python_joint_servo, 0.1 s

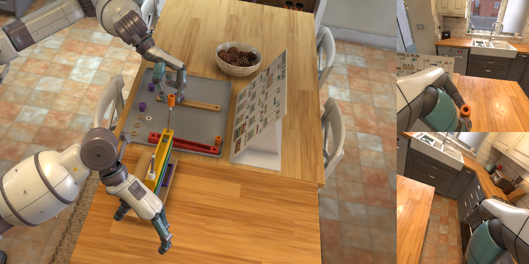R joints 143 65 -72 87 67 -98 43, 777 -554 287, 0 0 -100, 87 -50 0, 119, tips 21 -14 152, 30 130 154, 6 130 155. L joints 150 34 -85 99 77 -70 98, 812 -41 310, 15 -55 -82, -97 -26 0, 8, tips 22 -38 153, 24 -75 155, 8 -56 79. Torso joints 286. Base. Camera 816 -1384 1345, 6 75 -65, 99 3 12
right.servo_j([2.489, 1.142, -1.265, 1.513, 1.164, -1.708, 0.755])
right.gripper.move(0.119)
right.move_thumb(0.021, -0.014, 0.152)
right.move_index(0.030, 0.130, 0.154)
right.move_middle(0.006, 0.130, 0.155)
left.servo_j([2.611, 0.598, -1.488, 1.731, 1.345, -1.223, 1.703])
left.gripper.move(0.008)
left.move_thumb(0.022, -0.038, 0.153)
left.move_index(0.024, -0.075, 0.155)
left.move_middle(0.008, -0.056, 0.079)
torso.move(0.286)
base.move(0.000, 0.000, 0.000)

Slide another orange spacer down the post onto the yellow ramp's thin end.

right.servo_j([2.491, 1.141, -1.264, 1.510, 1.164, -1.708, 0.753])
left.servo_j([2.603, 0.603, -1.498, 1.749, 1.327, -1.211, 1.720])
left.gripper.move(0.000)
left.move_thumb(0.023, -0.045, 0.151)
left.move_index(0.025, -0.069, 0.153)
torso.move(0.285)
